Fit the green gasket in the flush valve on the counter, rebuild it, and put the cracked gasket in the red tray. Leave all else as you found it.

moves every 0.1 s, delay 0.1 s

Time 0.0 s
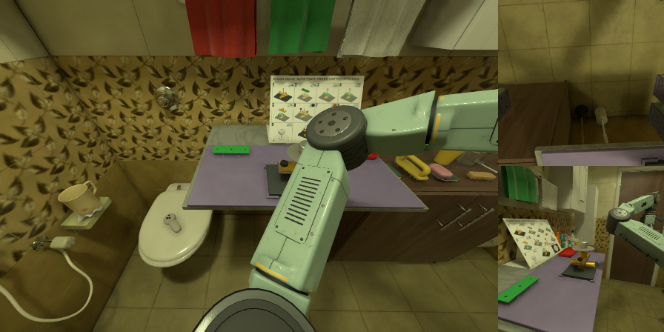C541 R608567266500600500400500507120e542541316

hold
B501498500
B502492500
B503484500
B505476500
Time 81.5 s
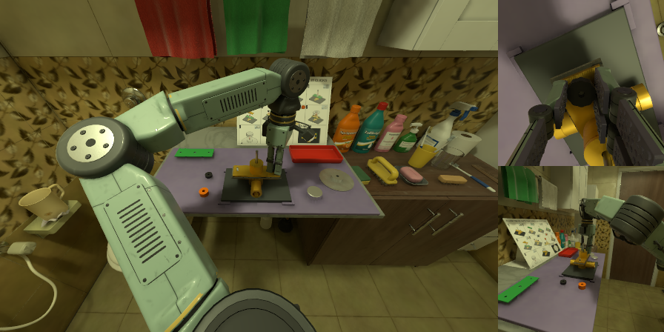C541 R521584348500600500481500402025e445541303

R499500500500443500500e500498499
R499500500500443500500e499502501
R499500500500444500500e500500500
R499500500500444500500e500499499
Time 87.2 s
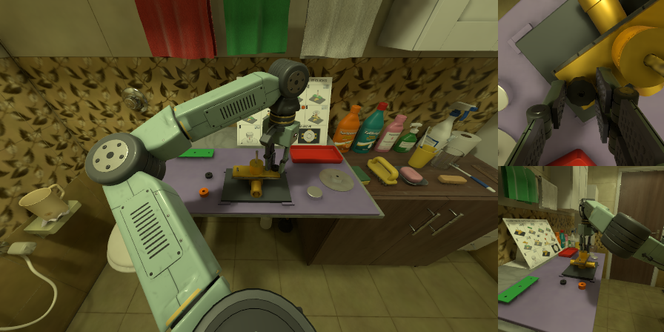C541 R521584348500600500414500551026e445549307

R500499500500444500500
R500499500500444500500e500489493
R500499500500444500500e501499500
R500499500500443500500e500500500
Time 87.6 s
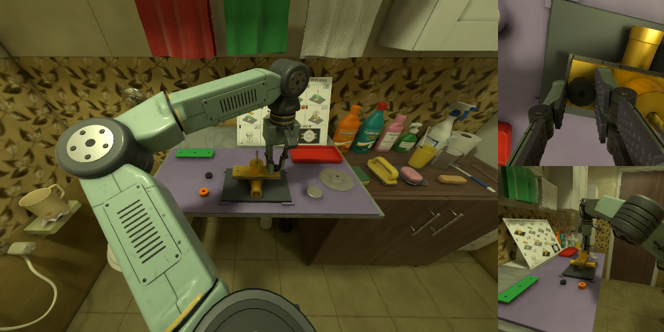C541 R521584348500600500409500459025e445541303

R500499500500443500500e500501501
R500499500500444500500e500500500
R500499500500445500500e500497498
R500499500500443500500e500499500
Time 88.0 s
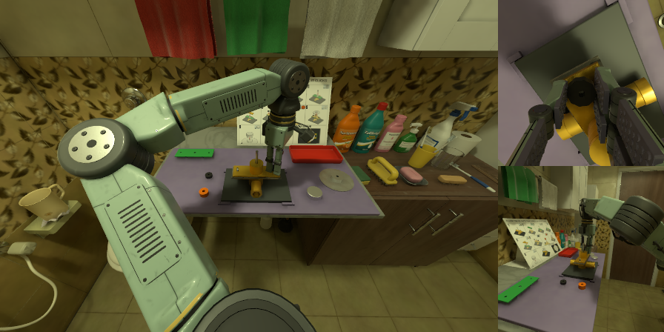C541 R521584348500600500472500404025e445541303

R500499500500444500500e499501500
R500499500500444499500e500500500
R500499500500444499500e500501500
R500499500500444500500e500499499
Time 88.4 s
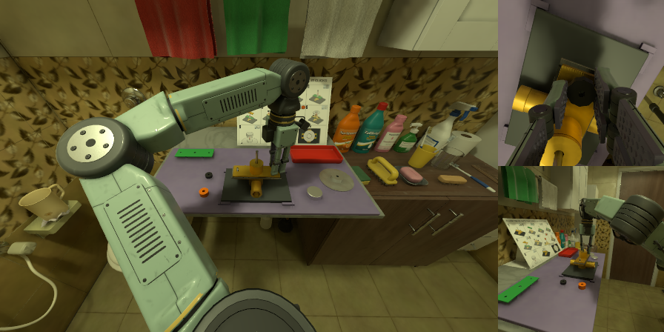C541 R521584348500600500554500416025e445541303

R500499500500444500500e500501501
R500499500500444499500e499501500
R500499500500443499500e500498498
R500499500500444500500e499500499
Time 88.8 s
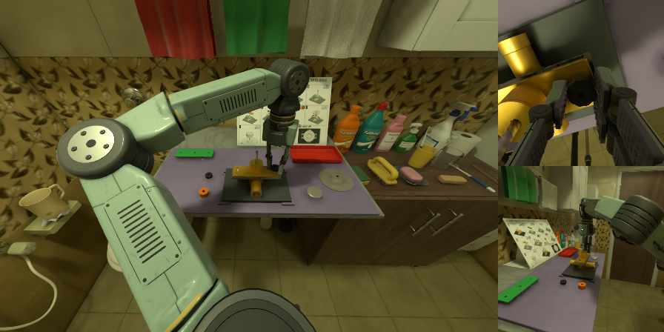C541 R521584348500600500599500485025e445541302

R500499500500443500500e499501500
R500499500500444499500e500500500
R500499500500443500500e500500500
R500499500501444500500e500499499
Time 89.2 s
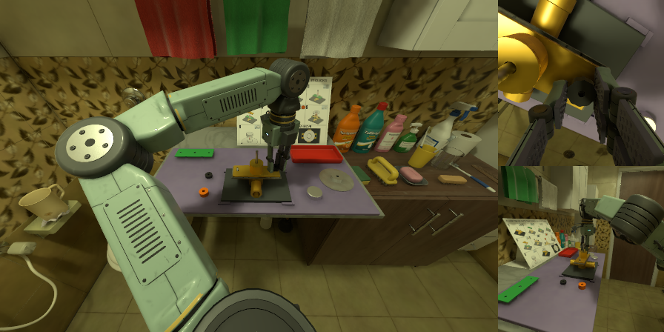C541 R521584348500600500575500566025e445541303

R500499500501444500500e499501500
R500499500500444500500
R500499500500447500500e502482489
R500499500500466500500
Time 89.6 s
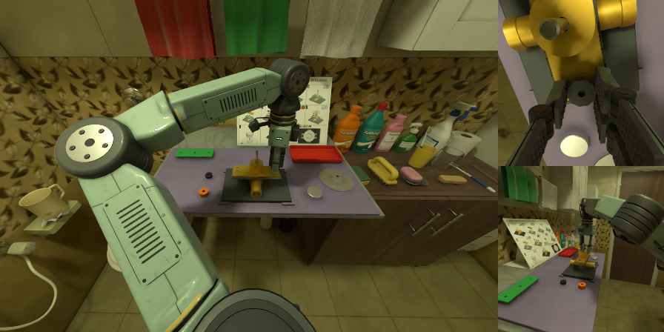C541 R521584348500600500501500600025e446537300

hold
hold
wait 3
R500498500
hold
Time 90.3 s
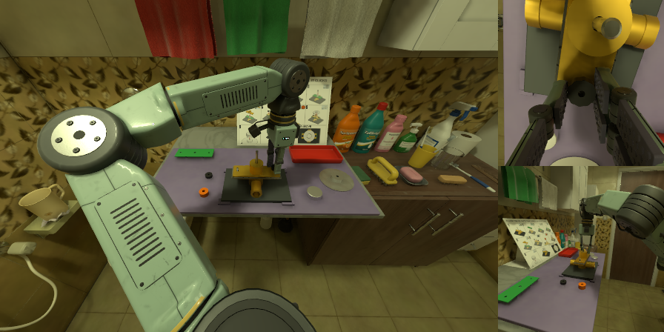C541 R521584348500600500482500598025e446536300

hold
R500498500501512500510
R500498500501525500509
R500498500500539500500
R499500500500551500500e498525515
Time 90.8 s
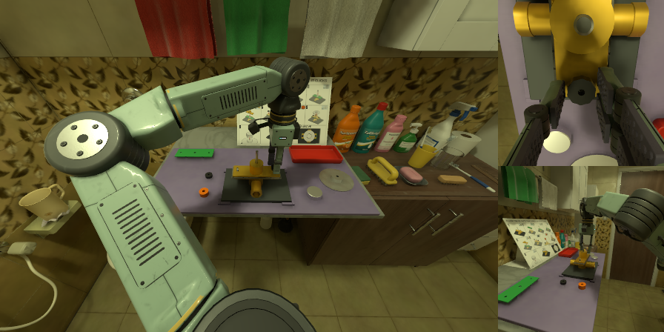C541 R521583348500600501517499599034e445540302

R500501500500556500500
R500501500500555501500
R500500500500556501500e502509506
R500501500500556501500e501502502
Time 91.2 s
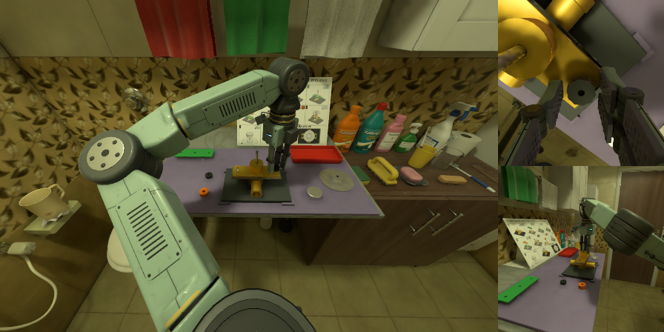C541 R521583348500600500579500561034e445548307

R500500500500557500500e500500500
R500500500500555500500e500502501
R500500500500555500500e500502501
R500500500500556500500e500498499
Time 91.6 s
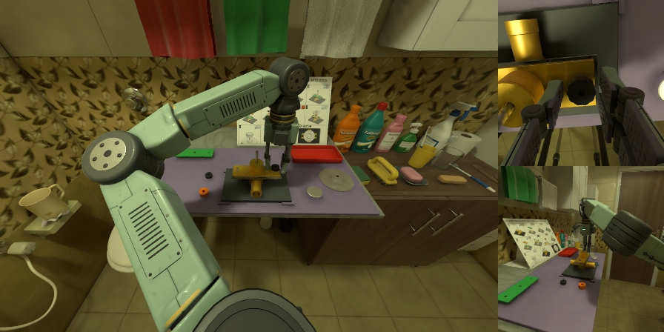C541 R521583348500600500595500469034e445549308

R500500500500556500500e500500500
R500500500501557500500e500499499
R500500501501557500500e500502501
R500500500500556500500e500500500
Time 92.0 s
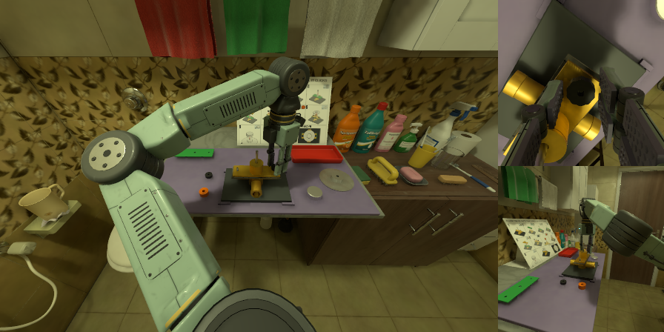C541 R521583348500600501539501408034e445549307

R500500500500556500500e500498499
R500500500500556500500e500500500
R500500500500557500500e500498499
R500500500500556500500e500502501
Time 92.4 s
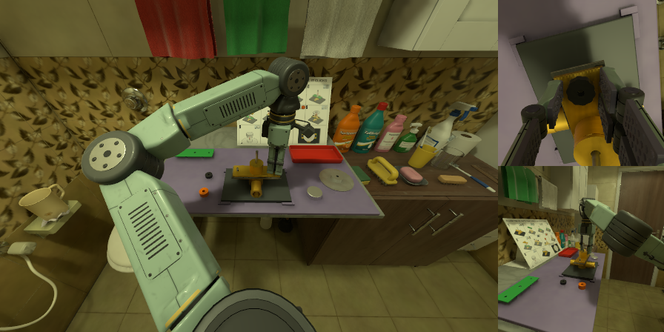C541 R521583348500600500456500410034e445549307

R500500500500556501500e500499500
R500500500500556500500e500499500
R500500500500557500500e500499499
R500500500500556500500e500499499
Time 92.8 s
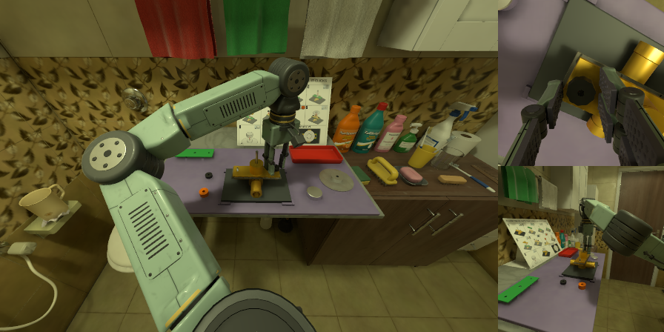C541 R521583348500600500403500475034e445549307

R500500500501556500500e500502501
R500500500501557500500e500501501
R500500500500555500500e501503502
R500500500500552501500
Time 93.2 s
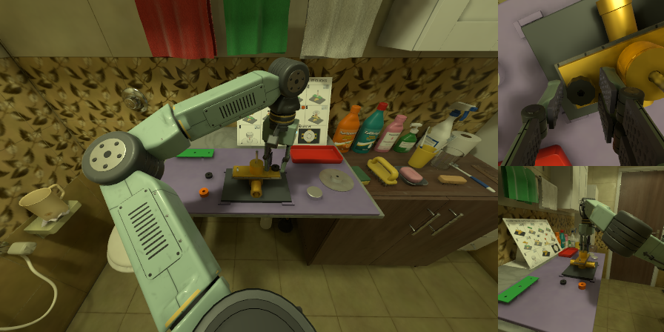C541 R521583348500600500417500556034e445550308

R500500500500534501500
hold
R500500500500501500500
hold
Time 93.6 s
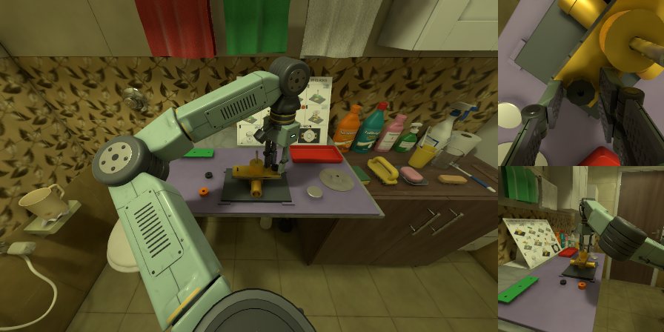C541 R521583348500600500437500578034e445553310

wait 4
R500501500
hold
hold
hold
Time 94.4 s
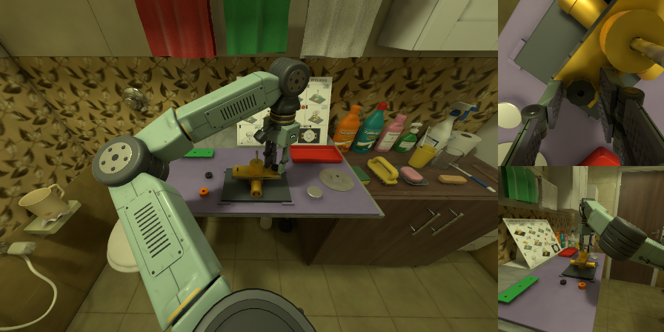C541 R521583348500600500437500578034e445553309

R500500500500488500476
R500500500500475500500
R500500500500461500500e498482490
R501500500500450499500
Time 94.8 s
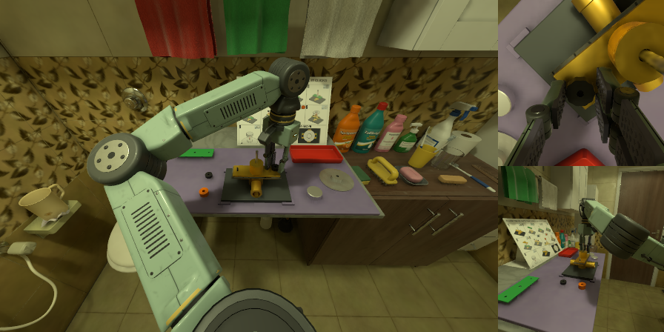C541 R521584348500600500414500551026e445549307

R500499500500444500500
R500499500500443500500
R500499500500444500500e501489493
R500499501500445500500e500499499
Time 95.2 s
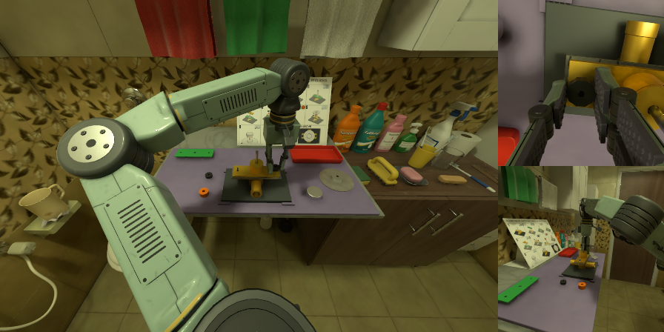C541 R521584348500600500405500469025e445541303

R500499501500444500500e500499500
R500499501500443500500e500501501
R500499501500444500500e499501500
R500499500500443500500e500498499
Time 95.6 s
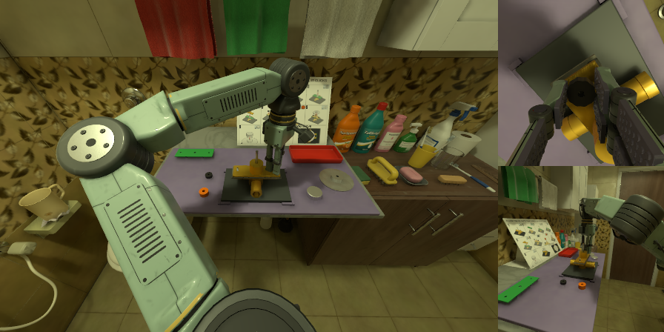C541 R521584348500600500462500408025e445541303

R500499500500444500500e499502501
R500499500500445500500e500500500
R500499500500444500500e500498498
R500499500500443500500e499503501
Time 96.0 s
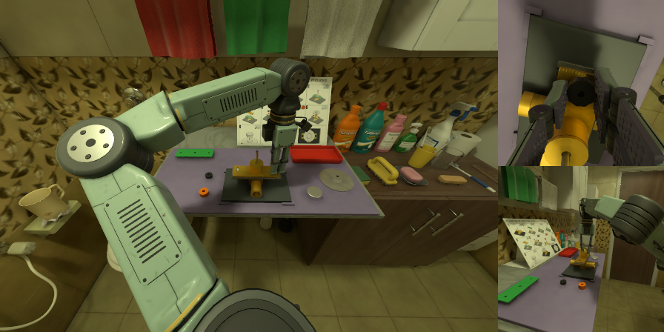C541 R521583348500600500544500410025e445541303

R500499500500443500500e499500499
R500499500500443500500e500498499
R500499500500443500500e499499499
R500499500500444499500e499499499
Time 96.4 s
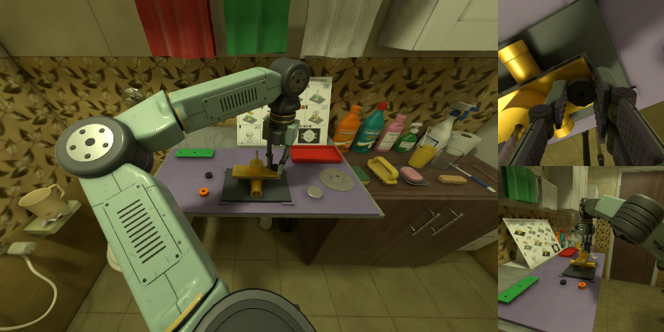C541 R521584348500600500597500475025e445541303

R500499500500444499500e499502500
R500499500500443499500e500500499
R500498500500443500500e500499499
R500498500500444500500e499502501
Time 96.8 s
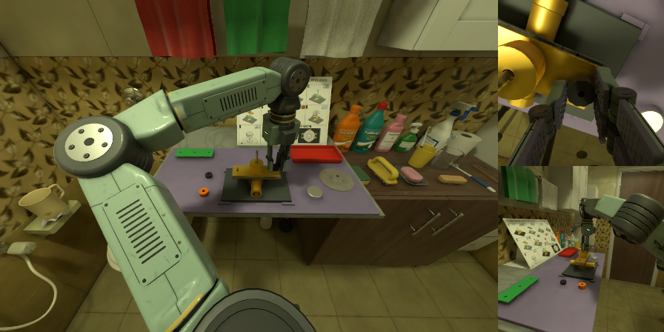C541 R521583348499600500582501557025e445540302

R500497500500444499500e499499499
R500497500500444500500e500498499
R500496500500443500500e502490494
R500496500500446500500e503481489
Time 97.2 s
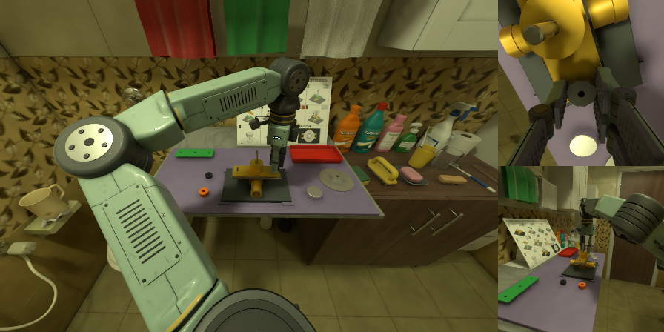C541 R521583348500600500521500598025e445540302

R500498500500468500500
hold
R500501500500499500500
hold
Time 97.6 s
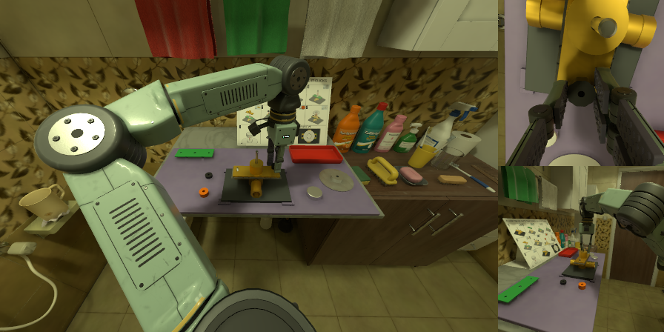C541 R521583348500600500482500598025e446535299

R500499500
R500492500500503500500
R501484500500508500500
R506483502500517500500
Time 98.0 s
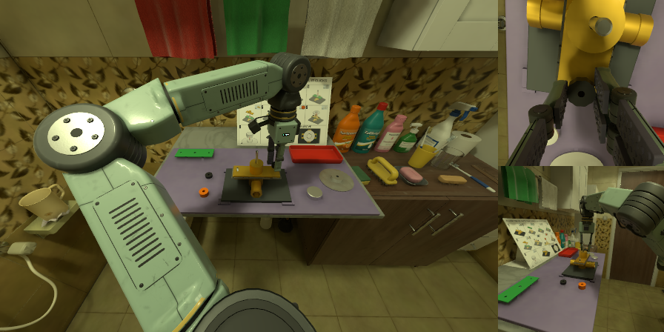C541 R521579348500600500488500599025e447534299

R513486505500526500500
R522493510500536500500
R529499514501542500500
R530505514501545500500e526519531
